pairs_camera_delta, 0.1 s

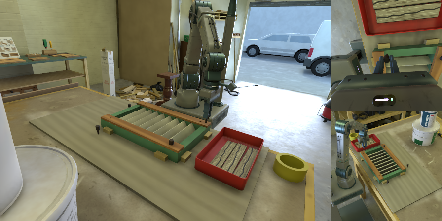R 179 18 829, -4 92 40, -58 30 -76, 16. Base. Camera 463, 4 -92 -40

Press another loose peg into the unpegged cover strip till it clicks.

position x=-11 y=-13 z=+39 rotation rx=+0.1 ry=+0.0 rz=+0.0 grip=-16 | base forward=+0 left=+0 turn_left=+0.0
